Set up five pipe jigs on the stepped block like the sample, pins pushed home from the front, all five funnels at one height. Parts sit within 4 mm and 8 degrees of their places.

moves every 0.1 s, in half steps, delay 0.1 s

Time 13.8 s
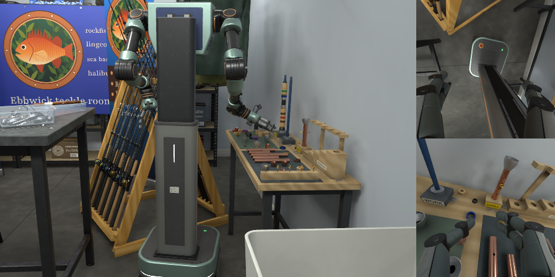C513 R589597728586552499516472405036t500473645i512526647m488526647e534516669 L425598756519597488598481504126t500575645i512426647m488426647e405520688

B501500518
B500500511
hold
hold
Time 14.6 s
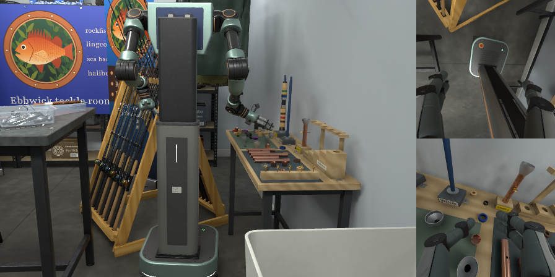C513 R588597736585552505522472407036t500473645i512526647m488526647e536516673 L423598754520597489598481510126t500575645i512426647m488426647e406520684

R501514502500508500500
R500526504500516500500
R498536505500522500500
R498540505500524500500
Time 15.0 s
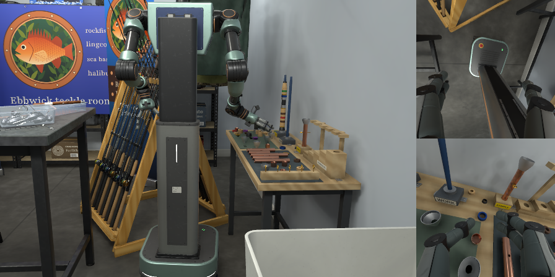C513 R588601736586552499516472405036t500473645i512526647m488526647e535519677 L423598754520597489598481510126t500575645i512426647m488426647e406520684

R498538505500524500500
R498526505500518500500
R499518503500512500500
hold
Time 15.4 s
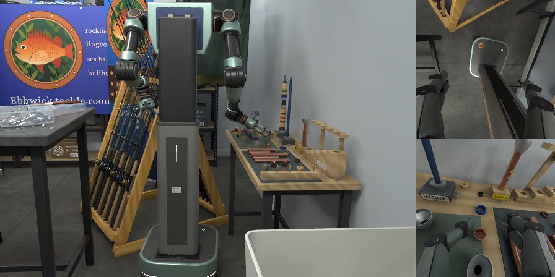C513 R588609737584551485500472404036t500473645i512526647m488526647e534527686 L423598754520597489598481510126t500575645i512426647m488426647e406520684

hold
hold
hold
R499500503
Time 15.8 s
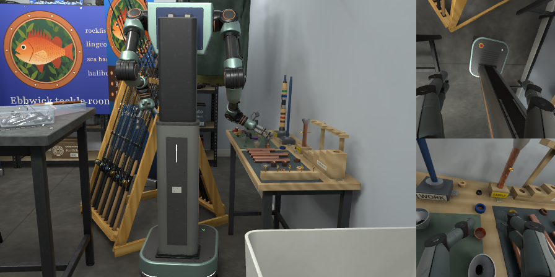C513 R588610737584551483497472404036t500473645i512526647m488526647e534527687 L423598754520597489598481510126t500575645i512426647m488426647e406520684

hold
hold
hold
R500506500
R500514500
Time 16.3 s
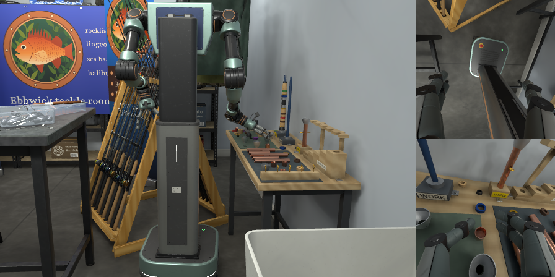C513 R588610737584551483498472404036t500473645i512526647m488526647e534527688 L423598754520597489598481510126t500575645i512426647m488426647e406520684

R499526503
R499534503
R499532503
R500530500
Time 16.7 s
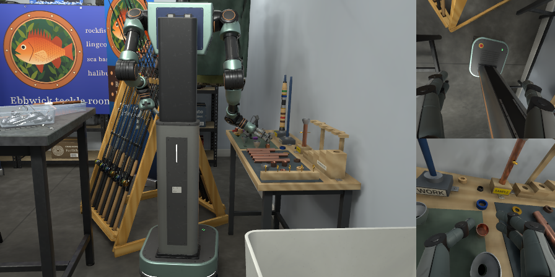C513 R588616737584551483498472404036t500473645i512526647m488526647e533530692 L423598754520597489598481510126t500575645i512426647m488426647e406520684

R500520500
R500510500
hold
hold
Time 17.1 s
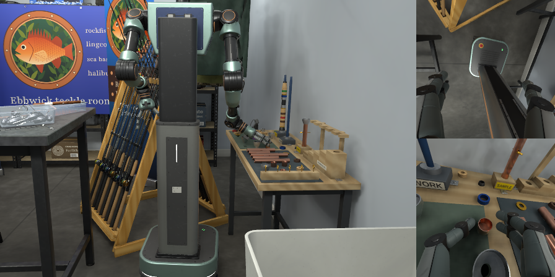C513 R588620737584551483497472404036t500473645i512526647m488526647e533531694 L423598754520597489598481510126t500575645i512426647m488426647e406520684

hold
Rt500504500i500495500m500495500
hold
Rt500504500i500495500m500495500
Rt500504500i500495500m500495500
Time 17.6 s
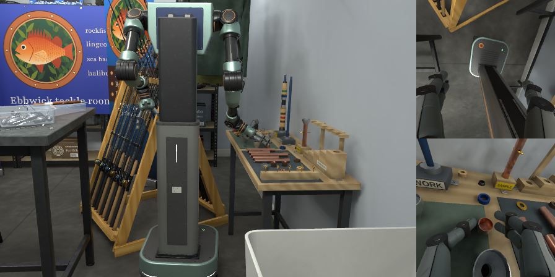C513 R588620737584551483498472404030t500476645i512522647m488522647e533531694 L423598754520597489598481510126t500575645i512426647m488426647e406520684

Rt500504500i500495500m500495500
Rt500504500i500495500m500495500
Rt500504500i500495500m500495500
Rt500499500i500495500m500500499
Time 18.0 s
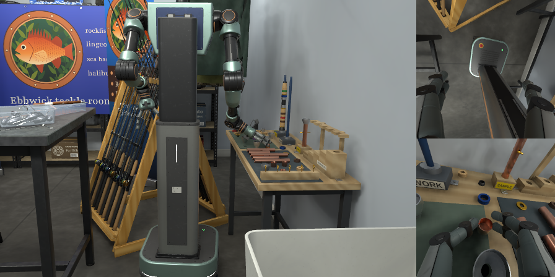C513 R588620737584551483498472404021t500479645i512517647m488518647e533531694 L423598754520597489598481510126t500575645i512426647m488426647e406520684

Ri500495500
Ri500495500m500500499
Ri500495500
Ri500495500m500501500
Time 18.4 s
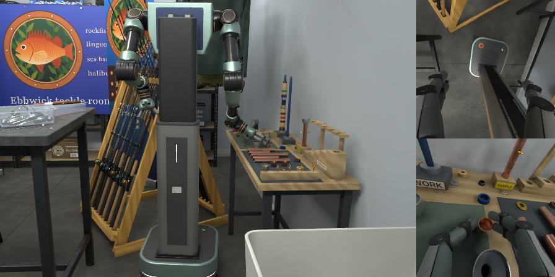C513 R588620737584551483498472404020t500478645i512511647m488519646e533531694 L423598754520597489598481510126t500575645i512426647m488426647e406520684

Ri500495500
Ri500495500
Rt500503499i500498499m500498500
Rt500508497i500495497m500494498
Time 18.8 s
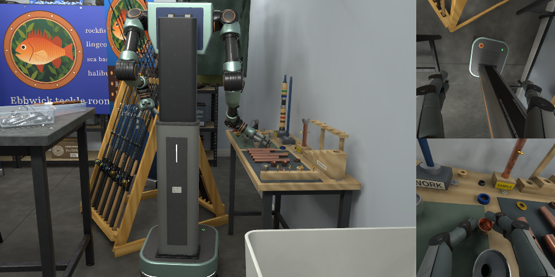C513 R588620737584551483498472404018t500478645i512506647m488519646e533531694 L423598754520597489598481510126t500575645i512426647m488426647e406520684

Rt500504500i500498500m500496500
Rt500501500i500499500m500499500
Rt500504499i500497499m500495498
Rt500510496i500493496m500490496
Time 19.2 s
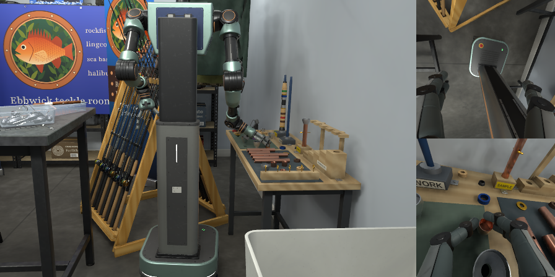C513 R588620737584551483498472404014t500480645i512504646m488519647e533531694 L423598754520597489598481510126t500575645i512426647m488426647e406520684

R500496500t500512495i500492496m500489496
R500490500i500493497
R501482497t500510497i500496499m500488497
R505470491500502500500m500487496
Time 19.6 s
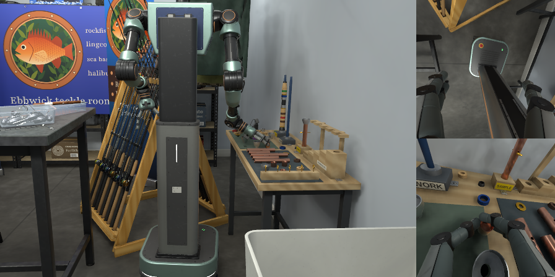C513 R588619737584551483498472404008t500483644i512496642m488519646e533531694 L423598754520597489598481510126t500575645i512426647m488426647e406520684

R513466473
R526470453499504498500t500509497i500499500m500485495
R538480433499506498500
R547486419499506498500
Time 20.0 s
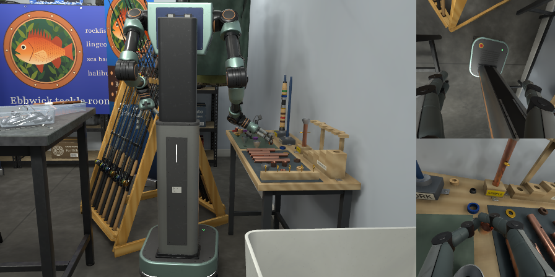C513 R593612727584551480494472404007t500484644i512495642m488519647e539525684 L423598754520597489598481510126t500575645i512426647m488426647e406520684

R550490415499506498500
R551490413499508498500
R550488414500508500500
R548486414500508500500
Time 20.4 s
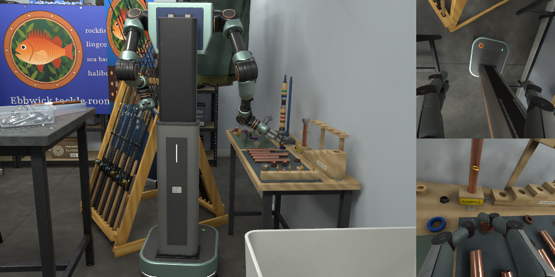C513 R603610710583550476490472405007t500484644i512495642m488519647e547518678 L423598754520597489598481510126t500575645i512426647m488426647e406520684

R549484412500508500500
R549484412500508500500
R548484416498508501500
R553486417498508501500
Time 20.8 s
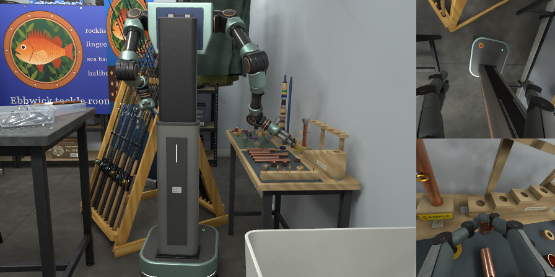C513 R615607688581550471484471406007t500484644i512495642m488519647e560506672 L423598754520597489598481510126t500575645i512426647m488426647e406520684

R557490426501508502500
R560492440501506502500
R562494456
R556498473500502500500
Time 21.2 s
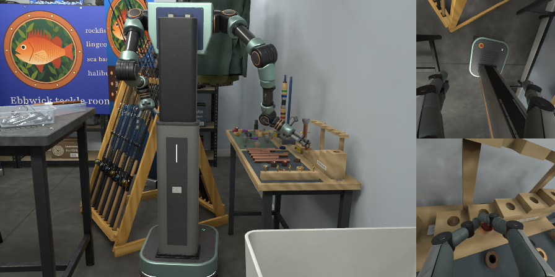C513 R627605674580551468480472406007t500484644i512495642m488519647e566501672 L423598754520597489598481510126t500575645i512426647m488426647e406520684

R544500487
R529500497
R515498500
hold
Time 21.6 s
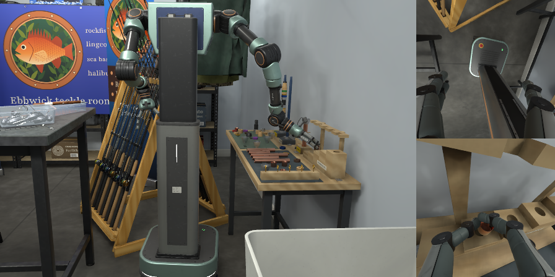C513 R636606672579551467480472406007t500484644i512495642m488519647e571500675 L423598754520597489598481510126t500575645i512426647m488426647e406520684

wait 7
Ri500499500m500484495
hold
R496498501
hold
hold
